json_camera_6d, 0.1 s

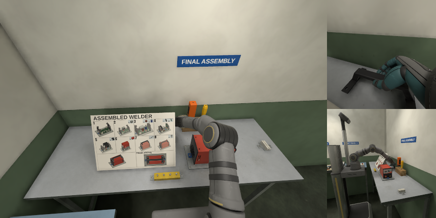R -40 102 900, -71 57 42, -6 -64 77, 17, tips 13 24 104, 18 54 106, 4 54 105. Base. Camera 715, 0 -77 -64
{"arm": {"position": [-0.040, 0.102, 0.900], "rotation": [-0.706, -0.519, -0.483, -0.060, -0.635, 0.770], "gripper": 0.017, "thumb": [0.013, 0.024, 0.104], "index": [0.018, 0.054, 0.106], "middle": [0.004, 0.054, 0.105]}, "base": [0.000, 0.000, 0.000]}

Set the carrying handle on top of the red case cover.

{"arm": {"position": [-0.039, 0.096, 0.894], "rotation": [-0.706, -0.519, -0.483, -0.060, -0.635, 0.770], "gripper": 0.003, "thumb": [0.014, 0.039, 0.100], "index": [0.017, 0.044, 0.103], "middle": [0.004, 0.048, 0.103]}, "base": [0.000, 0.000, 0.000]}
